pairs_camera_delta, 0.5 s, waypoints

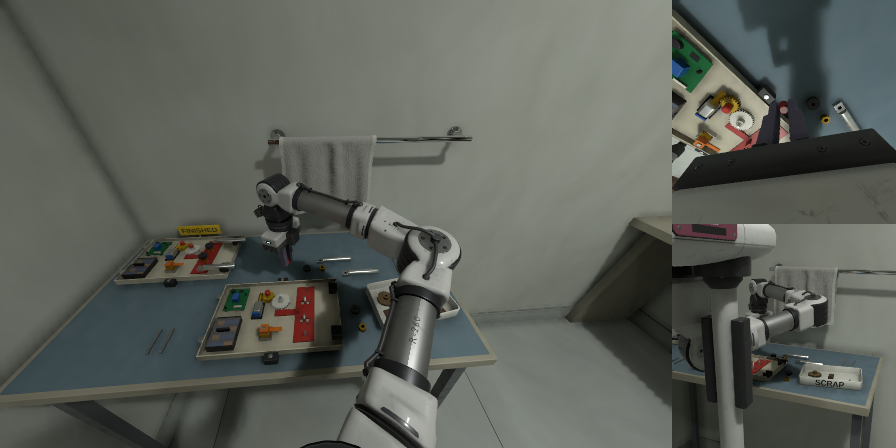R -145 104 657, 0 82 57, 39 -52 76, 13. Base. Camera 520, 0 -83 -56

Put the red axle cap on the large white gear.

position x=-2 y=+61 z=-74 rotation rx=-0.5 ry=-9.6 rz=-6.5 grip=-13 | base forward=+0 left=+0 turn_left=+0.0
